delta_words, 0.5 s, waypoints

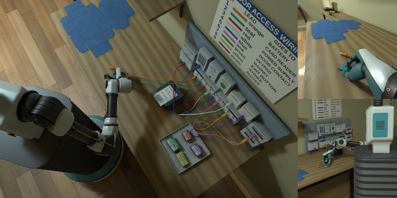R -271 1202 609, -56 82 14, 23 0 97, 4, tips 16 32 124, 16 58 125, 6 44 68, -10 40 60, -21 40 54. Base. Camera 1216, -4 93 36, 100 5 0

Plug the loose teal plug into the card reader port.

R right 5 up 18 near 1 cw 8 close 4t500521492i504480492m500500496r499502497l500502497 B500500500
